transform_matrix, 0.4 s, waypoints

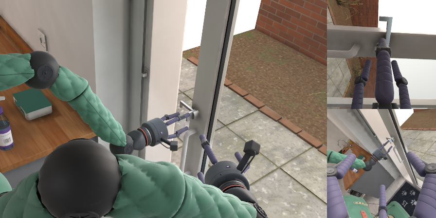R 491 -209 1416, 50 84 -24, 86 -50 3, 102. L 686 112 1219, 100 0 0, 0 51 86, 54. Camera -34 -643 2041, 51 61 -60, 80 -60 7
right matrix: 0.097 0.863 0.496 0.491 0.218 -0.505 0.835 -0.209 0.971 0.027 -0.237 1.416; gripper: 0.102
left matrix: -0.002 -0.002 1.000 0.686 0.858 0.514 0.003 0.112 -0.514 0.858 0.001 1.219; gripper: 0.054

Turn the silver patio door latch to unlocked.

right matrix: 0.096 0.863 0.496 0.491 0.218 -0.504 0.836 -0.209 0.971 0.028 -0.237 1.416
left matrix: 0.000 -0.003 1.000 0.713 0.865 0.501 0.001 0.112 -0.501 0.865 0.002 1.219; gripper: 0.043
